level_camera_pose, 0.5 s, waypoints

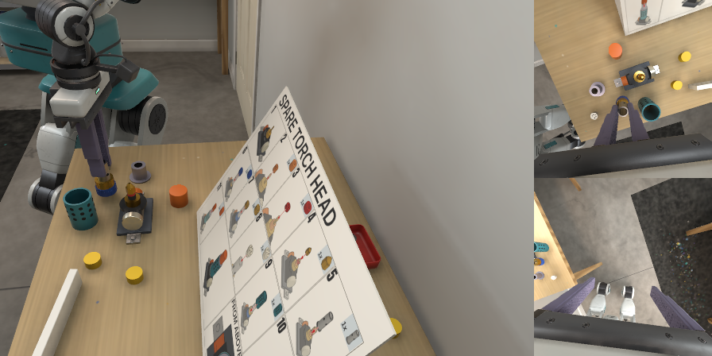R -673 268 692, 0 100 0, -95 0 32, 128. L -276 464 587, 0 100 0, 0 0 -100, 22. Base. Camera 547, 4 63 78, 100 -6 0
R332567423500600500405500532128 L431616397500600500500500400022 B500500500

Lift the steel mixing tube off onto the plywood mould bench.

L431623397500600500500500400037
